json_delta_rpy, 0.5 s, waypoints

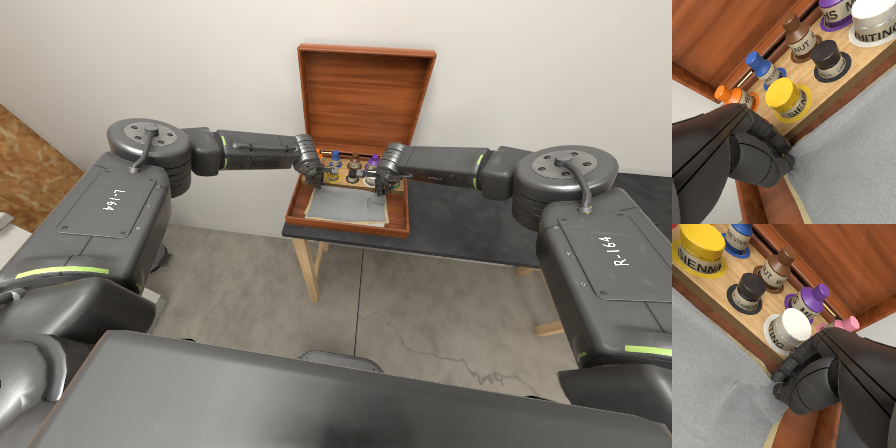R 634 -56 883, -14 0 -99, 99 -1 -14, 0, tips 11 37 102, 18 48 105, 3 49 105, -11 45 103, -24 47 92. L 635 140 883, -14 0 -99, -99 0 14, 0, tips 13 -41 101, 17 -51 107, 3 -46 104, -11 -44 102, -24 -44 92. Base. Head 8 55. Camera 127 11 1422, 56 8 -82, 14 -99 0

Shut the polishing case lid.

{"right": {"position": {"x": 0.0, "y": -0.1, "z": 0.2}, "grip": 0.28, "thumb": {"thumb_x": 2.0, "thumb_y": -15.9, "thumb_z": 2.6}, "index": {"index_x": 0.0, "index_y": 8.7, "index_z": -0.1}, "middle": {"middle_x": 0.0, "middle_y": 8.6, "middle_z": 0.0}, "ring": {"ring_x": 0.0, "ring_y": 11.9, "ring_z": 0.0}, "little": {"little_x": 1.0, "little_y": 11.8, "little_z": -0.5}}, "left": {"position": {"x": 0.1, "y": 0.1, "z": 0.0}, "grip": 0.28, "thumb": {"thumb_x": -0.9, "thumb_y": 19.5, "thumb_z": 3.3}, "index": {"index_x": 0.9, "index_y": -6.2, "index_z": -1.2}, "middle": {"middle_x": 0.5, "middle_y": -11.4, "middle_z": 1.1}, "ring": {"ring_x": 0.6, "ring_y": -12.6, "ring_z": 0.5}, "little": {"little_x": 0.6, "little_y": -14.9, "little_z": 0.2}}}
